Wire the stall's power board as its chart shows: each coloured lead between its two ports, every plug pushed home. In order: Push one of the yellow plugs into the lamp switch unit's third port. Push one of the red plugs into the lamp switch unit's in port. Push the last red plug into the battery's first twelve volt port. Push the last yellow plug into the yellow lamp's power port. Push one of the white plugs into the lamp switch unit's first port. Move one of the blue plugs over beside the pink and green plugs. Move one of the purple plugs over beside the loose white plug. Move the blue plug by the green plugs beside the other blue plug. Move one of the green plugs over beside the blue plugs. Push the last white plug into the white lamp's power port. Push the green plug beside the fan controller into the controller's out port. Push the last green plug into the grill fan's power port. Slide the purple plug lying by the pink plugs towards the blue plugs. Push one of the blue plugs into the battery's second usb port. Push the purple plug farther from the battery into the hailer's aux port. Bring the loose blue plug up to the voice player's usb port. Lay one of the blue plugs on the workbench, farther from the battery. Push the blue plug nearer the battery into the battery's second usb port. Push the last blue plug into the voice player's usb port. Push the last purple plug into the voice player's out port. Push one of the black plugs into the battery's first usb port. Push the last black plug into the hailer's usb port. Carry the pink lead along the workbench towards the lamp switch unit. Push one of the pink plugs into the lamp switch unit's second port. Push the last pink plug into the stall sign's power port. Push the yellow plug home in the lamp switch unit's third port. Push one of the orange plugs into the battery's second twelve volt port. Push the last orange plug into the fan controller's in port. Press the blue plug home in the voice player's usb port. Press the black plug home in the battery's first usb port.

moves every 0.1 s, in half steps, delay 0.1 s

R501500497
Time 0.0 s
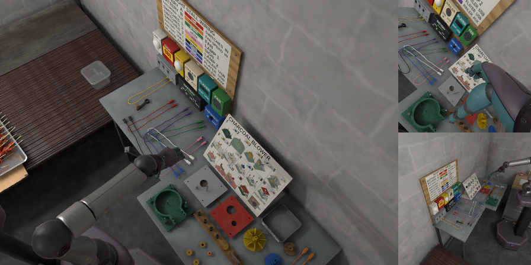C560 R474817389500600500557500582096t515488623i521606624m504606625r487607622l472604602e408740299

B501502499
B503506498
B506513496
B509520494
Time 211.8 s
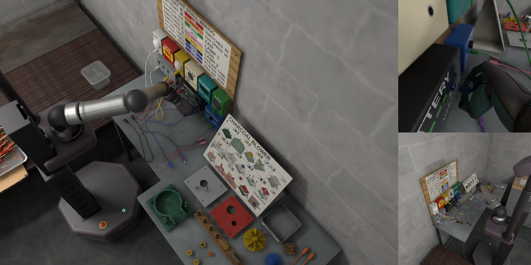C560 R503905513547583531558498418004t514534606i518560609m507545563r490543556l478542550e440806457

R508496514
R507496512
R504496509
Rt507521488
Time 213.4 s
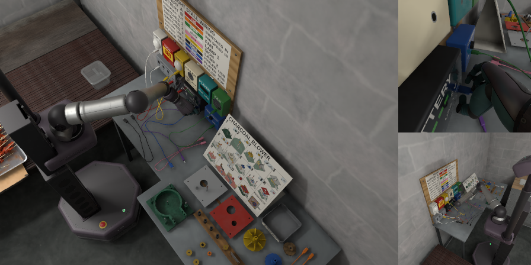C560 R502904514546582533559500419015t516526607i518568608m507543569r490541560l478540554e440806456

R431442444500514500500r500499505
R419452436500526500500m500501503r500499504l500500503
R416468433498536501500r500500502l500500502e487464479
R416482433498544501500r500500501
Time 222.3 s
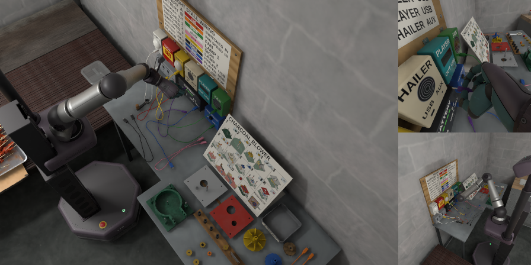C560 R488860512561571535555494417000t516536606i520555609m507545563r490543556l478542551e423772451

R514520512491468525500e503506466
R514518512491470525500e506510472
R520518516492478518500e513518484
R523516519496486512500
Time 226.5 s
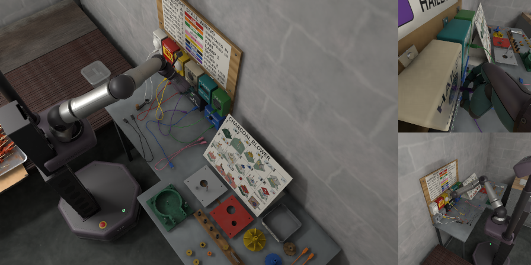C560 R499866520545584529553500415000t514536605i519556610m507545563r490543556l478542551e429781457

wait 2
R501500508t506519488i504479484
R500500504t503509496i502489494
R500498500t500499500i500501500
R499498498t499497500i499503500
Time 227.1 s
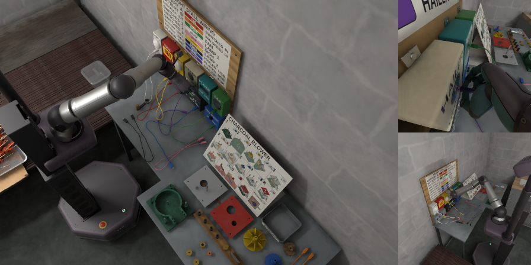C560 R499866521545584529553500415000t514536605i519556610m507545563r490543556l478542551e429781457

R498498496503494497500t500495501i499505500
R492496492504488494500t501489501i499512499m500499504r500498502l500499501
R482482484504488494500t503493502i499510498m500498507r500498506l500499503
R469464472t503497500i499505498m500498507r500500505l500499503
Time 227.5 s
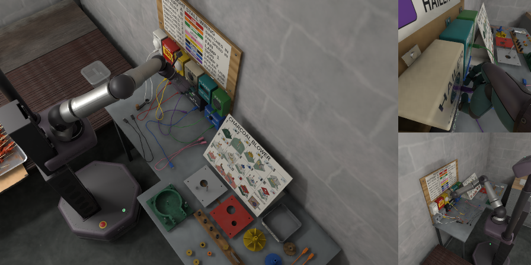C560 R499866521546583531556500417012t514528606i518566609m507544565r490541557l478541552e429780456

R451446455501502497500t502500500i499500499m500500506r500500503l501499506
R439440437499514498500m500501504r500500502e454440458
R439458426500528500500t501500500i500499500m500501503r500500502l501499504
R448486422498540501500r500500502
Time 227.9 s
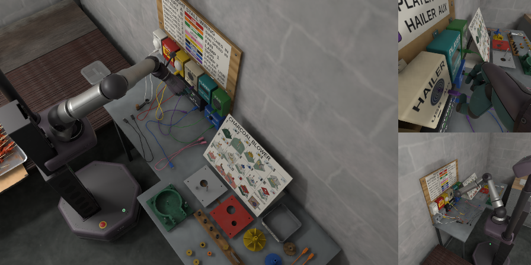C560 R492858513548582531555500417014t517527607i517568608m507543573r490541562l479540558e424772450

R459518422498548501500r500500502
R468540422498552501500r500500502
R470552424498554501500
R473556425498554501500r500499501
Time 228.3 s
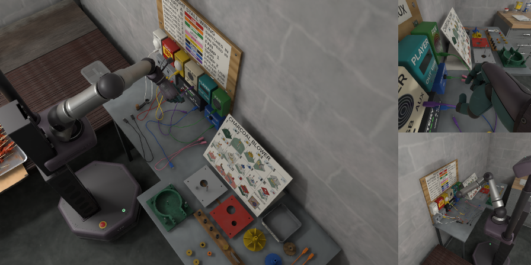C560 R485861501554582518533499406013t517527606i517567608m507544574r490541565l479539559e421770449

R473558425498554501500r500499501
R473560425498554501500
R473560425498552501500
R476560426498552501500e532546500
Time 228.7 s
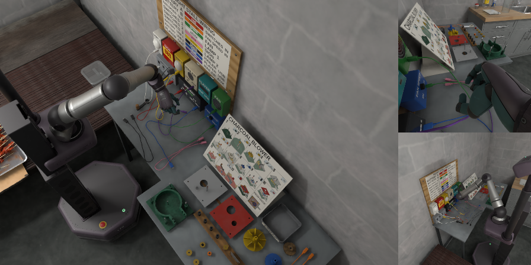C560 R482870489556583501504499400013t517527606i517567608m507544574r490540566l479539559e425774451

R476560426498552501500e533548495
R476560426498554501500e531550491
R475560424498554501500
R477560423498552501500
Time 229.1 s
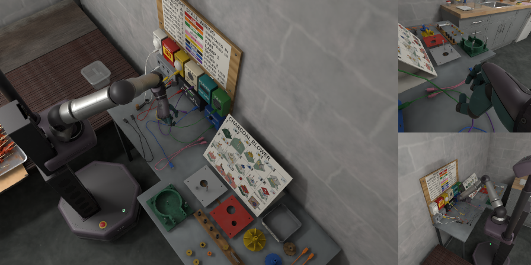C560 R478879476554583485476498403013t517527606i517567608m507544574r490540566l479539559e430781450

R477560423499552503500
R477560423499552503500
R477560425499552503500
R477560425499552503500
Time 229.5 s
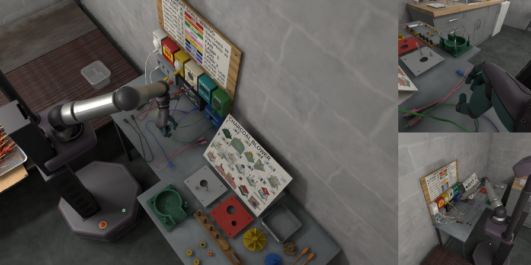C560 R474889464547583470450497414013t517527606i517567608m507544574r490540566l479539559e434788447

R477560425499552503500
R477560423499552503500
R479558424498552501500
R479556429498550501500
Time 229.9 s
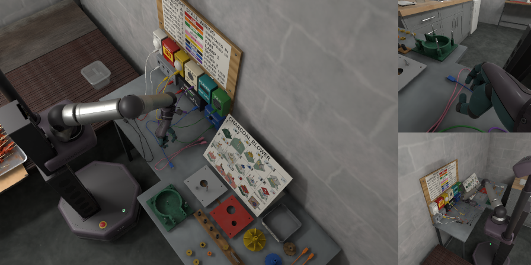C560 R471899452535583457427496431013t517527606i517567608m507544574r490540566l479539559e437796443

R483548438500544500500
R484538452500534500500
R490522470
R494510485500510500500
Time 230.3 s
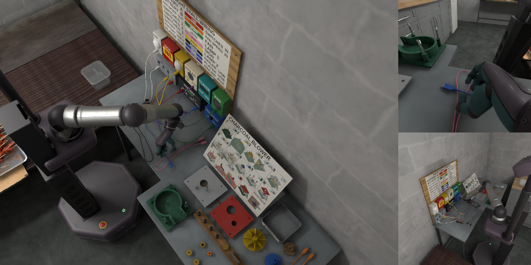C560 R468906442524583450414495450013t517527606i517567608m507544574r490540566l479539559e439803438

hold
hold
hold
R508506484
R517512469e501516482
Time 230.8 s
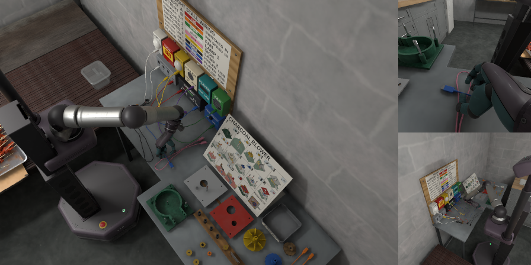C560 R467907441523583449412495452013t517527606i517567608m507544574r490540566l479539559e439805436

R524520458
R525524457500498500500
R520526466
R513526475
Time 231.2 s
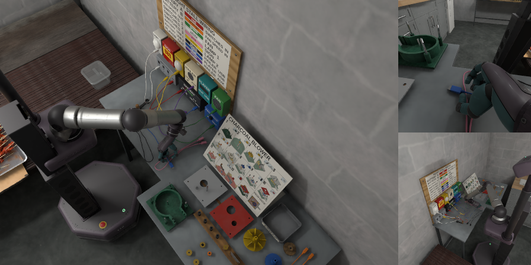C560 R471910436523583450412495452013t517527606i517567608m507544574r490540566l479539559e439807434

R506520484
hold
hold
hold
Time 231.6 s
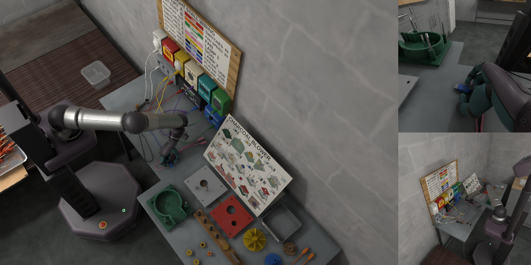C560 R473914432523583450413495452013t517527606i517567608m507544574r490540566l479539559e440810433

R498498501
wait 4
R496498502
hold
hold
R498498501
hold
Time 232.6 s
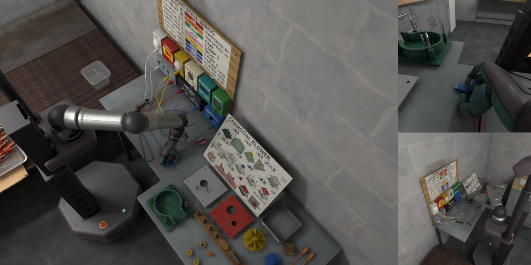C560 R472914432523583450413495451013t517527606i517567608m507544574r490540566l479539559e440810433

hold
Rt500505500i500495500
hold
Ri501495500
Ri501495500
Rt500501500i501495500
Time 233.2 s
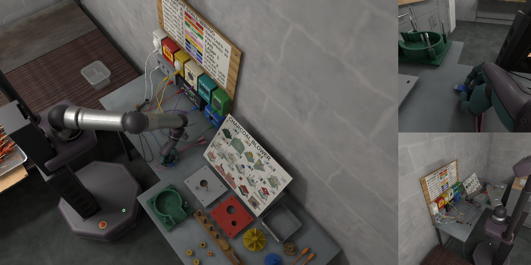C560 R473914432523583450413495451006t517532607i518562608m507544574r490540566l479539559e440810433

Rt500502500i500495500
Rt500501500i500499500
Rt501503498i501496497m500500499r500500499l500500499
Rt501508495i502491494m500500497r500500497l500500498
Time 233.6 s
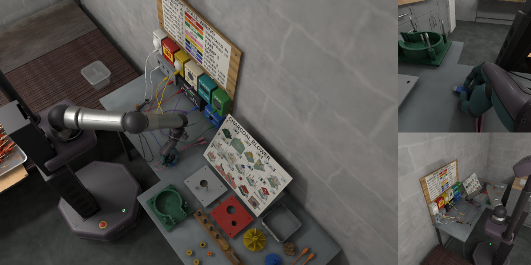C560 R472914432523583450413495451004t517532607i518559609m507544574r490540566l479539559e440810433

Rt501512494i502488493l501500497
Rm500500497r500500497
Rt501513493i503487493m500500497r500500497l501501497
Rm500500497r500500497
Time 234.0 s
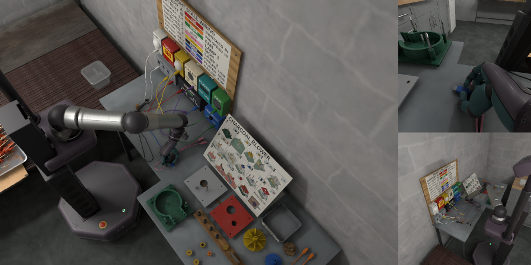C560 R473914432523583450413495451004t518532607i518559608m507544570r490540562l479539556e440810433

Rm500500497r500500497l500500498
Rm500500497r500501497l500500498
hold
R497486499t502513492m500500497r500501498l500501498
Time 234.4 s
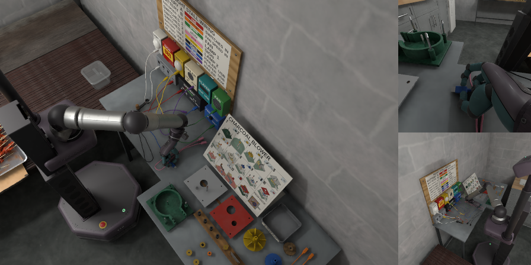C560 R473913432523583450413495451003t517533607i526557608m507544566r490540559l479540553e440810433

R495464498t502509495i495492495m500500497
R499442509498492496500t502505496i494494496m500501498r500501498
R509428531494480492500t500501501i497498501m500501499l500501499
R521422552488468488500t500503500i499497500r499501499
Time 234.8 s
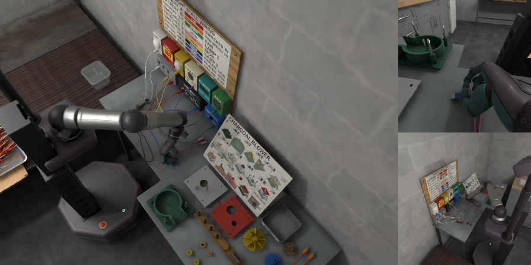C560 R473908433525583450414496450000t519539603i520551605m507544563r490541557l479541552e439807433

R528422566485460485500t499501503i499500503m499499511r500499510l500498508
R532424571484458483500t500502502i500500502
R530430568486458482500t500503501
R522450547t500501499i500498499
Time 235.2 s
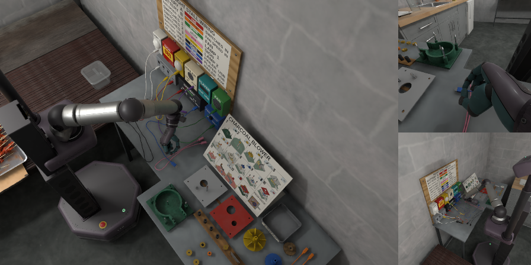C560 R478896443542577451426498433000t518539607i519552608m506543573r490540565l478539559e437798440

R511472526t500502498i500497498m500500499r500500498l501500499
Rm500500497r500500497l501500498
Rl501500497
Rm500500497r499500497
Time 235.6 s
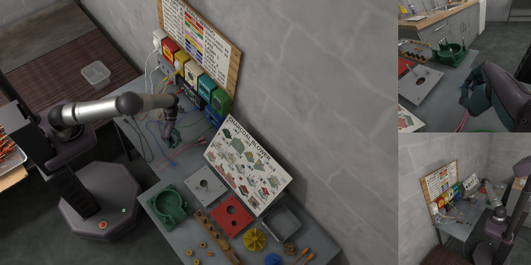C560 R480891447549573453432499427000t517540606i519551608m506543571r491540564l479539558e436793445

R497500499
R485514491502500504500t500499500i500501500m500500499r500500499
R471534482506502508500t500493501i499509500m500500502r500500502l500500502
R453558470509504516500t500489501i498515500m500501503
R440574464513504521500t500489502i498513500m500500502r500500502
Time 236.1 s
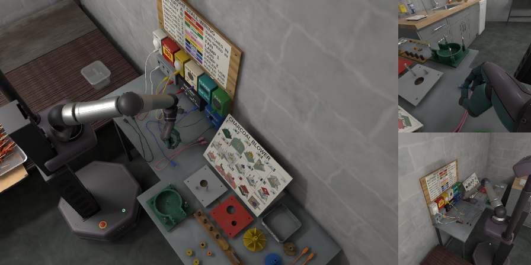C560 R479893447548574454432498427000t517538606i519554608m506543570r490540562l479539556e436794444

R440572464513504521500m500500502r500500502l500500502
R449560471511502517500t500497499m500500502r500500502
R466540482507502512500m500500502
Rt500500499
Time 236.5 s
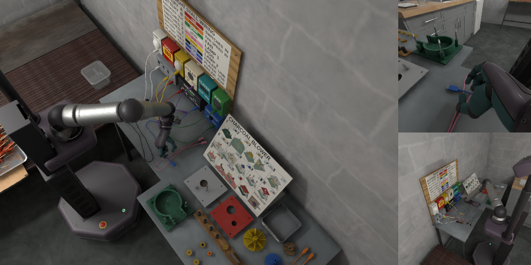C560 R470904441539582458431496428013t517527607i517567608m506544573r490540565l479539559e437798439

R491508495
hold
hold
hold
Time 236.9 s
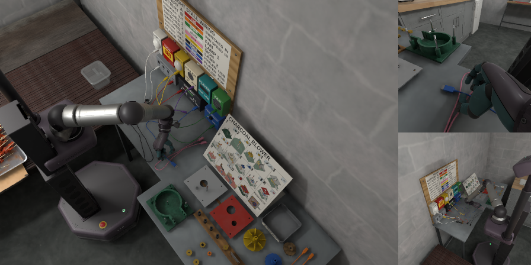C560 R468907440537583459431495428013t517527606i517567608m506543574r490540566l479539559e437799437

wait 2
R512504488
R526510478499498498500
R534518468499496498500
R536524468
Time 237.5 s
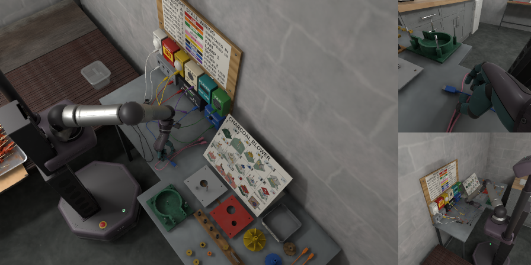C560 R469908439537583459431495428013t517527606i517567608m506543574r490540566l479539559e438800437

R530528472
R519528479500498500500
R511520489
hold
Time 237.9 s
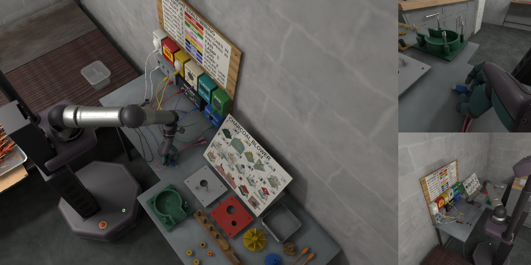C560 R475912435537583459432495427013t517527606i517567608m506543574r490540566l479539559e439803436

hold
hold
hold
Rt500505500i500495500
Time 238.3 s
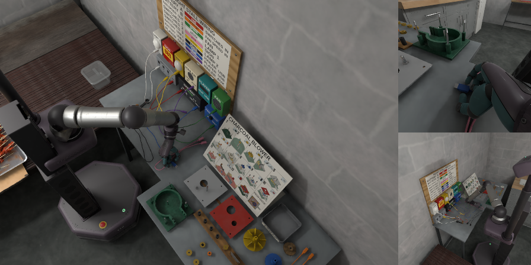C560 R475914434538583459432495427013t517527606i517567608m506543574r490540566l479539559e439805436

hold
Ri500495500
Ri501495500
Rt500501500i501495500
